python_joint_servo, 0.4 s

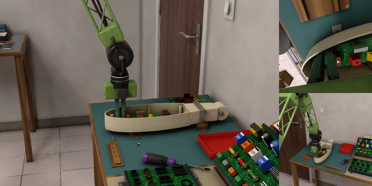R joints 1 39 118 0 23 88, 754 -16 837, 0 0 -100, 100 1 0, 9. Torso joints 594. Base. Camera 583 -1248 1414, 18 92 -36, 98 -19 0
arm.servo_j([0.023, 0.677, 2.055, 0.000, 0.410, 1.538])
arm.gripper.move(0.009)
torso.move(0.594)
base.move(0.000, 0.000, 0.000)

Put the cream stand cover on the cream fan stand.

arm.servo_j([0.023, 0.674, 2.055, 0.001, 0.413, 1.540])
arm.gripper.move(0.022)
